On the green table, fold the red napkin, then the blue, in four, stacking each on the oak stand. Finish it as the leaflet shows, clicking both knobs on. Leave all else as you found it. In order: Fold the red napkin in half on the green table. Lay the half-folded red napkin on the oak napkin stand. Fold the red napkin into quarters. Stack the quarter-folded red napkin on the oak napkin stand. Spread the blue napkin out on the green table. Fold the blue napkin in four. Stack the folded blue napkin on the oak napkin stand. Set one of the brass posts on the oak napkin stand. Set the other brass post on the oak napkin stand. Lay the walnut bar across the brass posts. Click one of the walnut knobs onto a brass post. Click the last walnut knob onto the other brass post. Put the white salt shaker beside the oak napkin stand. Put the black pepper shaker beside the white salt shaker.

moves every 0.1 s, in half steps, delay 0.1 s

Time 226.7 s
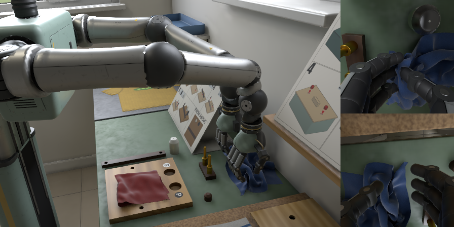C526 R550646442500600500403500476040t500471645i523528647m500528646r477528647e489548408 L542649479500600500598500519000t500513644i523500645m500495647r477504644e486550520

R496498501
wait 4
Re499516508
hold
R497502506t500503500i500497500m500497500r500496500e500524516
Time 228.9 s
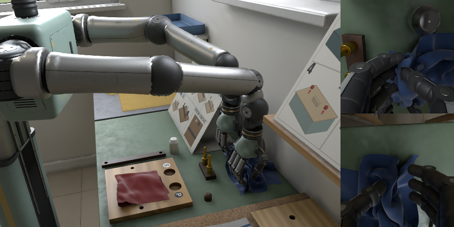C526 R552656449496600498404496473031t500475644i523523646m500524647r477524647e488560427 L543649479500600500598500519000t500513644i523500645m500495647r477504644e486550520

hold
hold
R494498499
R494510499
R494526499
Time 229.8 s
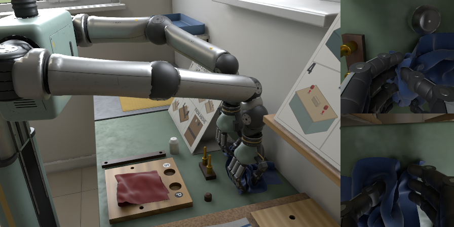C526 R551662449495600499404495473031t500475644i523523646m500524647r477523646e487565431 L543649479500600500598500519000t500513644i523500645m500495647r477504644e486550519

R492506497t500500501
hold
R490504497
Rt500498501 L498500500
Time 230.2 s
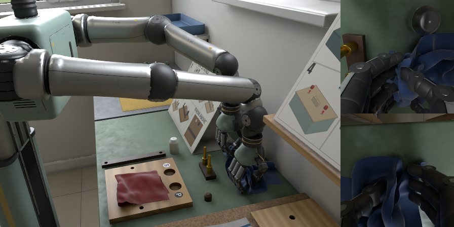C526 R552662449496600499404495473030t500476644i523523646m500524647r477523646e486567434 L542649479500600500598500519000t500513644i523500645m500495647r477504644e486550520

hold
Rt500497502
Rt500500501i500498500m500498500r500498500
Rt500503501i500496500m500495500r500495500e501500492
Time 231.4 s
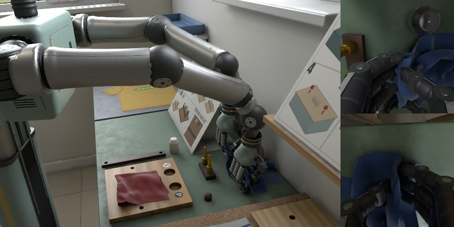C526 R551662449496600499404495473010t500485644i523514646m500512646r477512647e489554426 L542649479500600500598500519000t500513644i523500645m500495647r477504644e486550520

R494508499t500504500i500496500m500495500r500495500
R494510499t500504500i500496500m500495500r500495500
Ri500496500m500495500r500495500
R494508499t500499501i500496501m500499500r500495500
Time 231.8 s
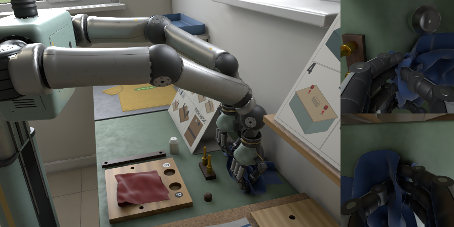C526 R551662449496600499404496473003t500488644i523510646m500509647r477506647e489554426 L542649479500600500598500519000t500513644i523500645m500495647r477504644e485550519

Ri500496500m500501500r500494500
Rt500499500i500495500
Ri500495500
R494508499i500495500
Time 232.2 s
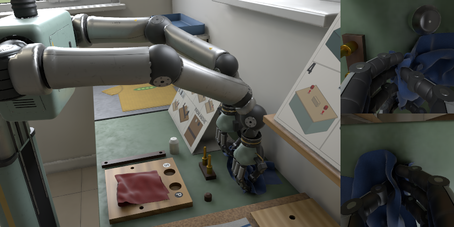C526 R551662449496600499404495473004t500488645i523506647m500509647r477501647e489554426 L542649479500600500598500519000t500513644i523500645m500495647r477504644e485550519

Ri500495500
R496506499t500503499i500499499m500498499r500498499
Rt500507498i500498499m500496499r500496498
Rt500510496i500497498m500494498r500495497
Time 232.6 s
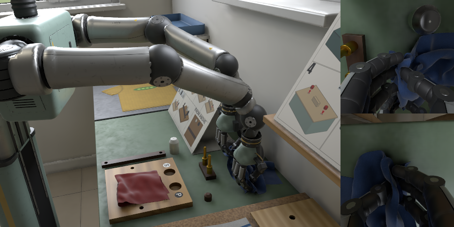C526 R551662449496600499404495473003t500488644i523502646m500509646r477499647e489554426 L542649479500600500598500519000t500513644i523500645m500495647r477504644e485550519

R494506499
hold
R494508499
hold
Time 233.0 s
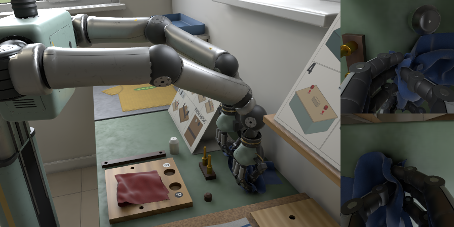C526 R551662449495600499404495473001t500490644i523500645m500508646r477496644e489554426 L542649479500600500598500519000t500513644i523500645m500495647r477504644e485550519

R496506499
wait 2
R494492489
R495476478502498498500
R498460470505498495500e505472449
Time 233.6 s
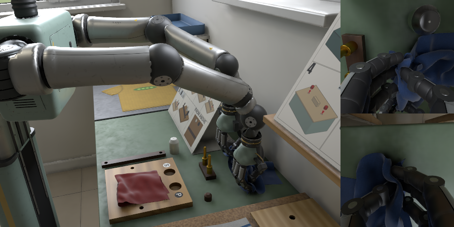C526 R551661448495600499404495472000t500491643i523500645m500509647r477496644e489553425 L543649479500600500598500519000t500513644i523500645m500495647r477504644e485550519

R498448468505498495500e503474443
R498446466506498497500e501482445
R496452470504496497500e498486454
R498468482e499496478
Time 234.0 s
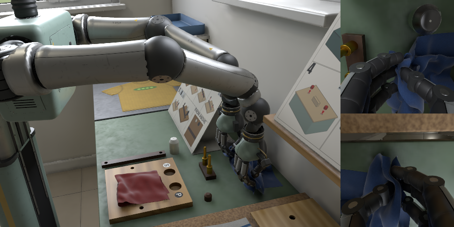C526 R551651441499600503404500470000t500491643i523499644m500509647r477496644e490546412 L542649479500600500598500519000t500513644i523500645m500495647r477504644e486550519

R497488496
hold
hold
hold
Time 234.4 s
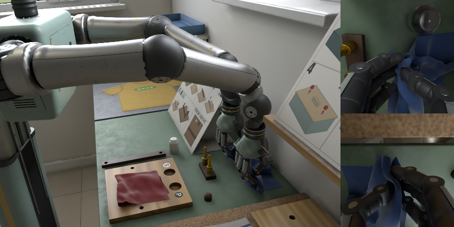C526 R551649440499600503405500470000t500491643i523499644m500509647r477496644e489544408 L543649479500600500598500519000t500513644i523500645m500495647r477504644e485550519

hold
R498498500
R500498500
hold
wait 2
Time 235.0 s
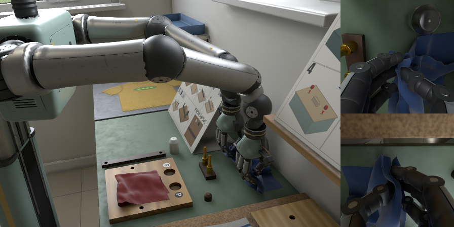C526 R552649440499600503405500470000t500491643i523499644m500509647r477496644e489545408 L543649479500600500598500519000t500513644i523500645m500495647r477504644e485550519

R496466499499502496500 L496466501499500496500
R496432499499502492500 L498432498501500492500
R496410497499504490500 L498410500503500492500
R492404497501504490500 L494404499503500490500
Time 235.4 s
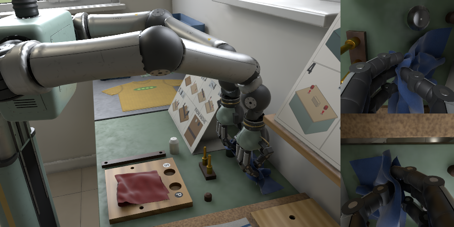C526 R552639439503600503404503471000t500491643i523499644m500509647r477496644e489539405 L543640478504600501598496518000t500513644i523500645m500495647r477504644e486545523

R490398497502504486500 L490396501504500485500e491424523
R484402498503504479500 L484398502504500481500e486416528
R478402499505502475500 L478400505505498475500e480416531
R476404501507500473500 L474400505506498471500e473414524
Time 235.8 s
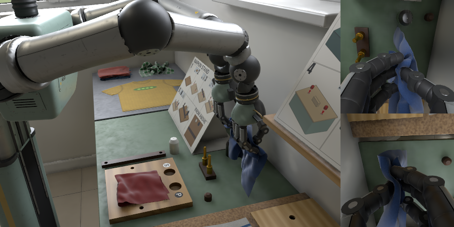C526 R550618439516599504405517474000t500491643i523499644m500509647r477496644e484526393 L541618478516599503597483519000t500513644i523500645m500495647r477504644e484529529

R474404501508502471500 L472402506508498471500e466414517
R472404502508502471500 L471402508508498471500e459412507
R472406502508500471500e455460449 L471402508506498471500e456418506
R474408501506500471500 L473404508506500471500e451422498
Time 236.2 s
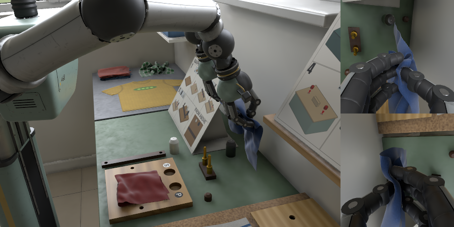C526 R545597439538592509411539476000t500491643i523499644m500509647r477496644e474515378 L536596480538592509590461518000t500513644i523500645m500495647r477504644e476509534

R476410503506502471500 L475408507506500471500e448424491
R476422503507502475500 L474418505507498475500e452440490
R482438502506500481500 L480434505506498481500e458452487
R488454500504500485500 L486454504504498485500e462460485
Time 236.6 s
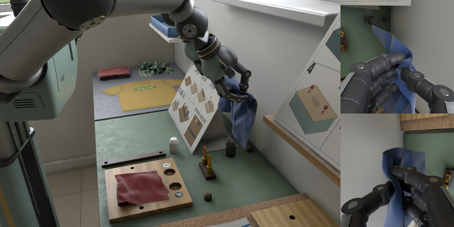C526 R540579440556582514421557479000t500491643i523499644m500509647r477496644e464508369 L531577481556582513580443517000t500513644i523500645m500495647r477504644e465492534

R494476501 L493476505e478476489
R496492503
hold
hold
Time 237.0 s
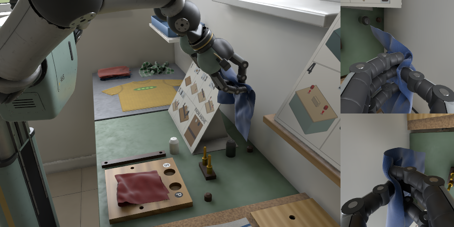C526 R539575439559579515424561480000t500491643i523499644m500509647r477496644e461506366 L530573481560579514577439517000t500513644i523500645m500495647r477504644e459486532

hold
R496496501
hold
R498496502
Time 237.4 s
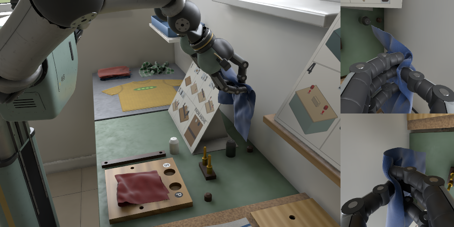C526 R539575440559579515423561480000t500491643i523499644m500509647r477496644e461506366 L530573481559579514577439517000t500513644i523500645m500495647r477504644e459486532

hold
hold
hold
hold
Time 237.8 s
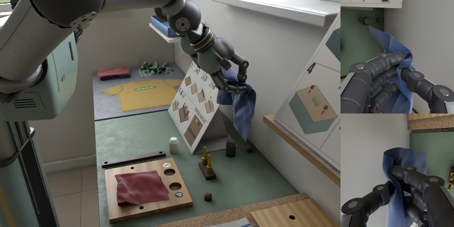C526 R540575440559579515423561480000t500491643i523499644m500509647r477496644e461506366 L530573481559579514577439517000t500513644i523500645m500495647r477504644e459486532

hold
hold
hold
hold
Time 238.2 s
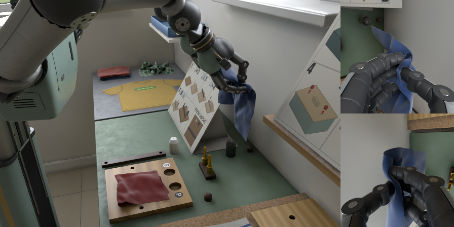C526 R540575440559579515423561480000t500491643i523499644m500509647r477496644e461506366 L530573481559579514577439517000t500513644i523500645m500495647r477504644e459486532

hold
hold
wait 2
B498501500
B491506500
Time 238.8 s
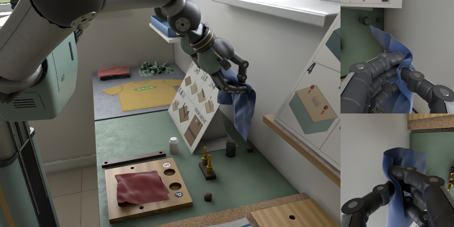C526 R540575440559579515423561480000t500491643i523499644m500509647r477496644e461506366 L530573481559579514577439517000t500513644i523500645m500495647r477504644e459486532

B481514500
L491494507 B471522500
B462529500
B456533500
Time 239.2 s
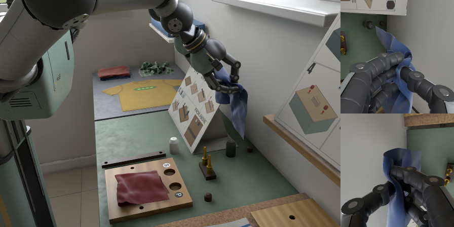C526 R533575444559579515423561480000t500491643i523499644m500509647r477496644e453506371 L524573485559579515578439516000t500513644i523500645m500495647r477504644e451486538

B452537500
B450538500
B450538500
B453535500
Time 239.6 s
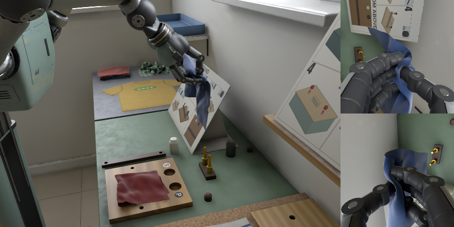C526 R511574460559579515424561480000t500491643i523499644m500509647r477496644e433506386 L502572502559579514577439517000t500513644i523500645m500495647r477504644e431486552

B459531500
B466526501
B474519501
B484512500
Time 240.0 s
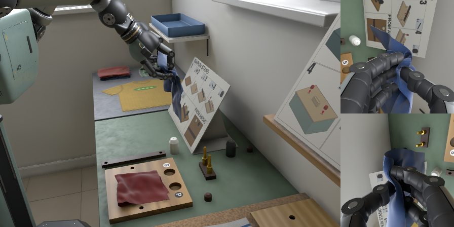C526 R492574474560579514424561480000t500491643i523499644m500509647r477496644e414506400 L482572515560579514577439517000t500513644i523500645m500495647r477504644e412487566

B493505500
hold
hold
hold
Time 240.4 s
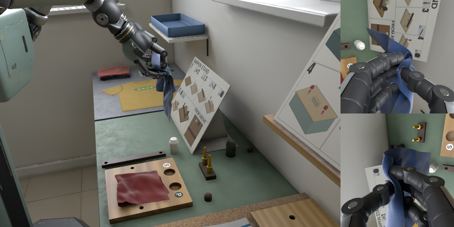C526 R488575477559579515423561480000t500491643i523499644m500509647r477496644e410507403 L479573518559579514577439517000t500513644i523500645m500495647r477504644e408487569

hold
hold
hold
hold
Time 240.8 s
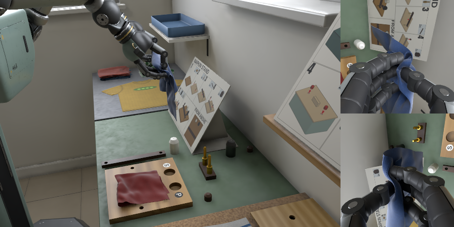C526 R488574476559579515424561480000t500491643i523499644m500509647r477496644e410506403 L479573518559579515577439517000t500513644i523500645m500495647r477504644e408486569

hold
hold
hold
R496500517 L496502517
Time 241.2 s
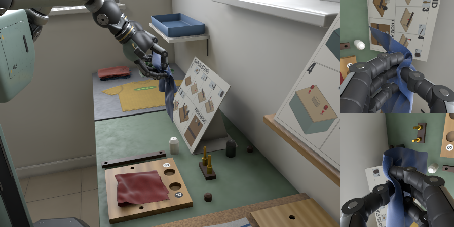C526 R488575476559579515423561480000t500491643i523499644m500509647r477496644e410506403 L479573518559579515577439517000t500513644i523500645m500495647r477504644e408486569

R498506531 L496508533
R500512544 L499516551
R499514555 L500518561
R498518565 L499522571
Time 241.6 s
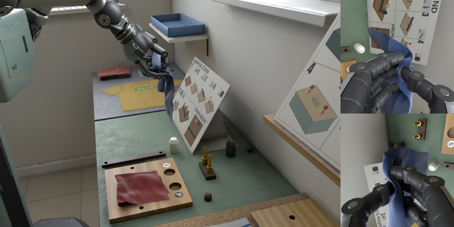C526 R488576482559579515424561480000t500491643i523499644m500509647r477496644e413506407 L479575524559579515577439517000t500513644i523500645m500495647r477504644e408487574

R499520573500500502500 L499526581500500502500e497512567
R500522579 L498528589e493514571
R498524579 L498528591e492516576
R498524579500502500500 L498528589e492524578
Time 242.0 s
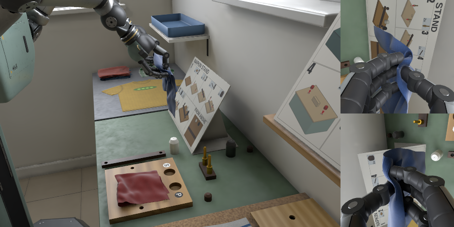C526 R489581497558580515423560480000t500491643i523499644m500509647r477496644e420506420 L479581540559580514578440517000t500513644i523500645m500495647r477505644e407489588

R499524581 L497528587498500502500e498544589
R501524581500500500500 L499530587e494548590
R500524579 L500530589e489552586
R497522573500500502500 L499528583e485558583
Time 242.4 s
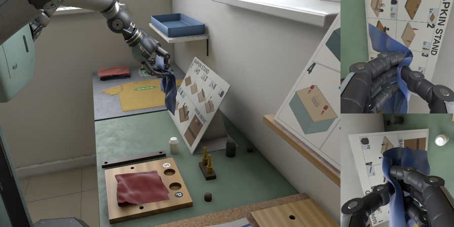C526 R490587514558580514422560480000t500491643i523499644m500509647r477496644e426507437 L479587559558581514579441517000t500513644i523500645m500495647r477505644e405497607

R497520567 L498524575e481550571
R497516557 L496520565e480546561
R500512544500500500500 L497516553e484546550
R500510530 L499512538e489536536
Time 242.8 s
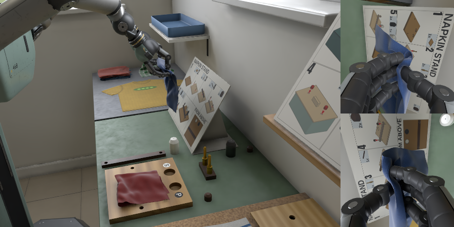C526 R490591530557581514422559480000t500491643i523499644m500509647r477496644e429510453 L480593576558581513579441517000t500513644i523500645m500495647r477504644e401507623

R499506522 L500506528
R499502508 L498502514
R498500498
hold
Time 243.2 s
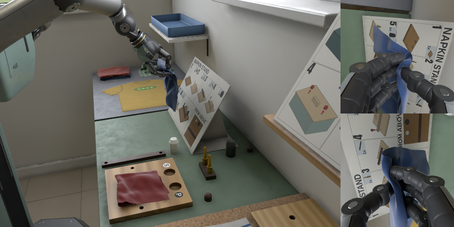C526 R490593536557581513422559480000t500491643i523499644m500509647r477496645e429512459 L480596583558581513579441517000t500513644i523500645m500495647r477504645e398513629

L497498496500500502500
hold
hold
hold
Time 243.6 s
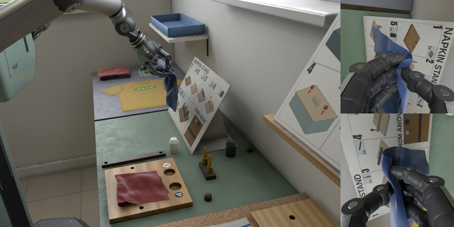C526 R490593536557581514422559480000t500491643i523499644m500509647r477496645e429512459 L479596583557581513579442517000t500513644i523500645m500495647r477504645e398513629

R499496490 L498496500
R500496486 L497496504
R502496486 L497498506
R498498498 L497498496
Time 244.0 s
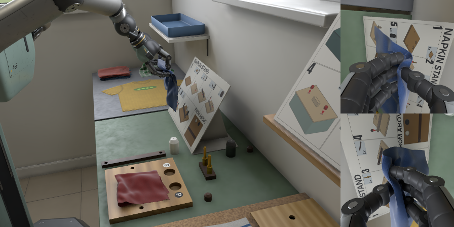C526 R490593535557581514422559480000t500491643i523499644m500509647r477497645e429512458 L479596584557581513579442517000t500513644i523500645m500495647r477503645e398513630

hold
hold
hold
hold
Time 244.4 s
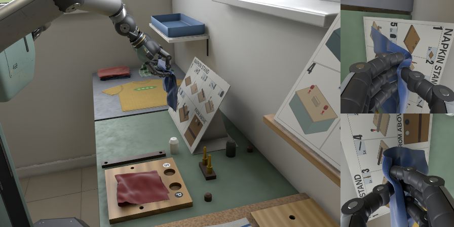C526 R490593536557581513422559480000t500491643i523499644m500509647r477498645e429512459 L479596584557581513579442517000t500513644i523500645m500495647r477503645e398513630

hold
hold
R502520500499500504500 L502520500500500502500
R506546499499500508500 L508546499499500506500
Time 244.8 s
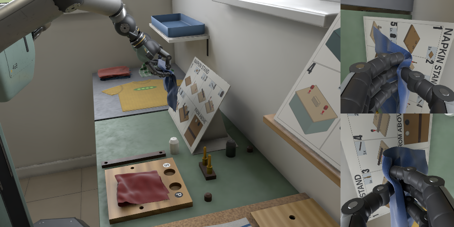C526 R490593536557581513422559480000t500491643i523499644m500509647r477498645e429512459 L479596583557581513579442517000t500513644i523500645m500495647r477503645e398513630

R508570501497500510500 L510570499497500510500e532542496
R508582499498500512500 L508582499496498515500e534554498
R492586497498500514500 L493586495496500517500
R475582493496500517500 L477582491496500517500
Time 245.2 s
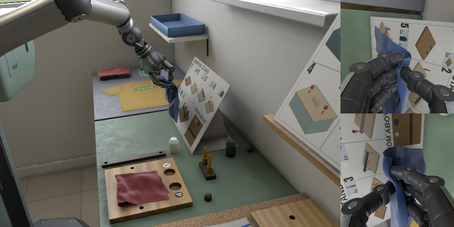C526 R492607536551585512417552479000t500491643i523499644m500509647r477497645e432520462 L481610584550586512584448518000t500513644i523500645m500495647r477503645e404521629

R456576490496500519500 L460572487496500517500
R446572485496500519500 L450568486494500517500
R441568483496500517500 L446566485494500517500
R439568484494500517500 L442566485496500519500e512524496
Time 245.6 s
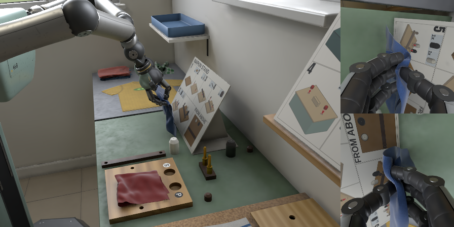C526 R484625534539592509411540478000t500492643i523499644m500509647r477497645e435529463 L474627581539592509590460519000t500512644i523500645m500495647r477503645e407528628

R439566484494500519500e504532503 L442564485496500519500e512534498
R439566482496500519500e504534503 L441562483496500519500e509550505
R439564484496500517500 L442562485494500517500e506546503
R439566482496500519500 L442564485494500517500
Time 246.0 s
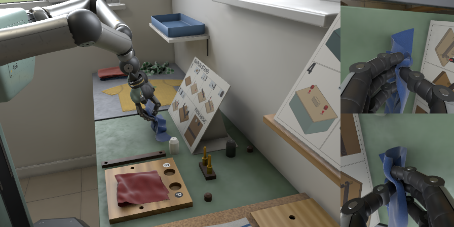C526 R471640531526596506407527476000t500492643i523499644m500509647r477497645e436536463 L462642578526596507594473520000t500512644i523500645m500495647r477503645e409536628

R439566484496500519500 L444562485496500517500
R443562483496500517500 L446558485496500517500
R452550486496500513500 L454548488498500514500
R464536489497500510500 L466536490497500510500m500509497
